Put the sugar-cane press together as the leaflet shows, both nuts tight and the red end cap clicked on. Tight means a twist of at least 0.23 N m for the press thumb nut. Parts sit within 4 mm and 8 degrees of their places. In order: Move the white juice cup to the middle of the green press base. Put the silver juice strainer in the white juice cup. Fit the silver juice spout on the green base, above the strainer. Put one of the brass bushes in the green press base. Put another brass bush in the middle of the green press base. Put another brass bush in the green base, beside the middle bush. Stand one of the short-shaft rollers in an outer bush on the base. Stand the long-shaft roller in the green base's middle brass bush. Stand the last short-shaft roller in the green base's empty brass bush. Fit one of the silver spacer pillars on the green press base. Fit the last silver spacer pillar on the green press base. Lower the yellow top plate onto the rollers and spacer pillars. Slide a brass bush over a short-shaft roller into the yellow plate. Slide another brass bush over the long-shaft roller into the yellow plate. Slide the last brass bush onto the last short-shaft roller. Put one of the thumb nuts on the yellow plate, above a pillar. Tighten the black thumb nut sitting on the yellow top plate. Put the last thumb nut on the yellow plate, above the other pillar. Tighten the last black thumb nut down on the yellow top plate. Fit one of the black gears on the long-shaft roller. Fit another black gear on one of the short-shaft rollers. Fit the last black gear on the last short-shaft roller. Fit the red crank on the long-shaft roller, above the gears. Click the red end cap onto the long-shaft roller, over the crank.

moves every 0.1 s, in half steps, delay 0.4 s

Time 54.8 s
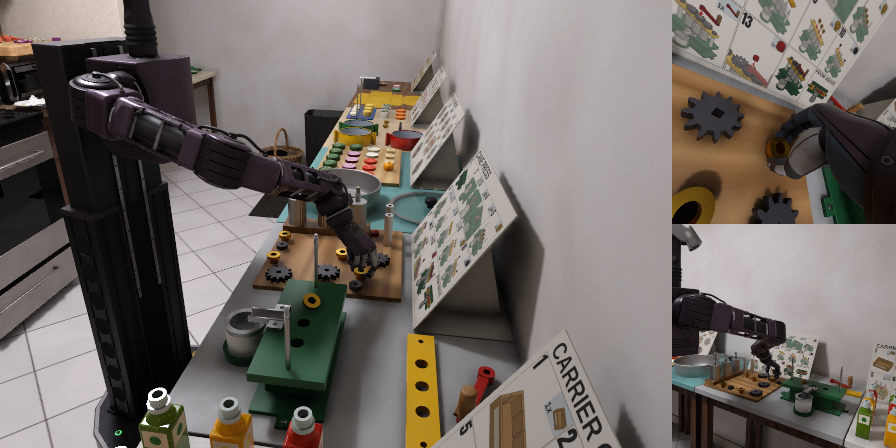C525 R518636481499600499579500438025t513521604i520558605m506558604r492534553l482533548e452565455

R505480497500498500500
R514460488500492500500r500500498l500500498
R519438460500478500500e490452462
R520426429500464500500
R507428402500450500500
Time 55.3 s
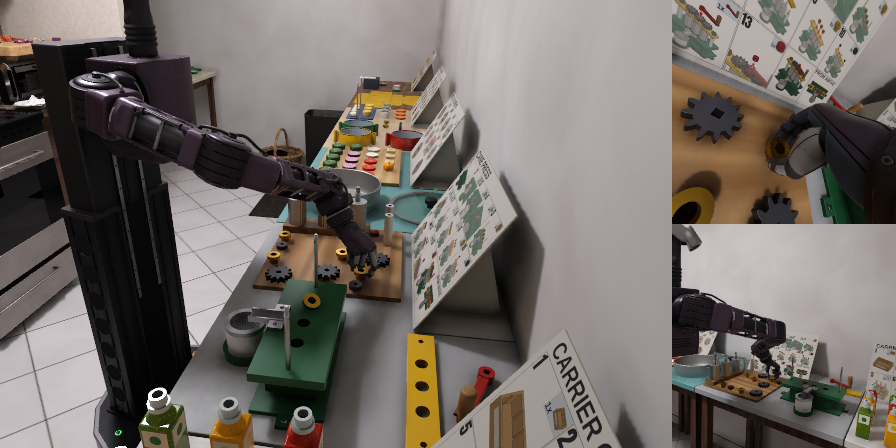C525 R518636480499600499579500438025t512521604i521558605m506558605r492533550l482533545e452565455

R487440388500442500500t502518495r500501499l500501499
R468456382501434502500e418462408
R458468386501430502500e423464424
R454478395502436499500e432482440
R454484406502442499500t503518495r499501500l500501500e437508453
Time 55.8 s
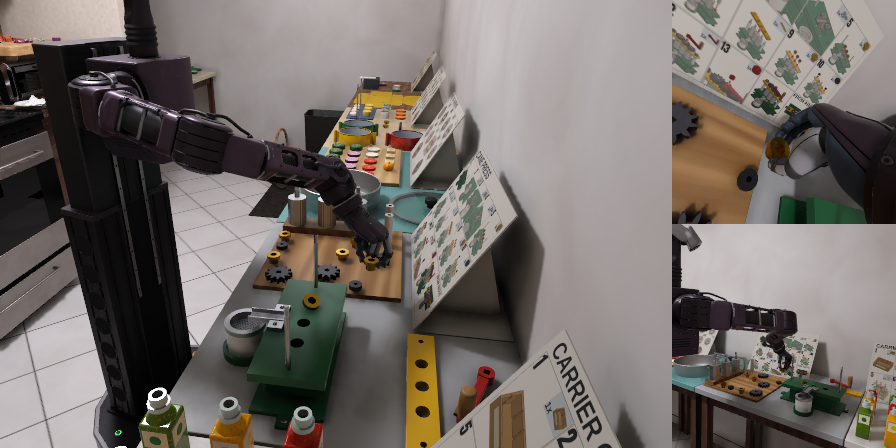C525 R522620464499600499593500464025t512521604i521558605m506558605r492533548l482533544e446554443

R446490409500442500500
R433498405500440500500
R421504409500442500500
R416512433500454500500i498490497r500501499
R424516458500466500500
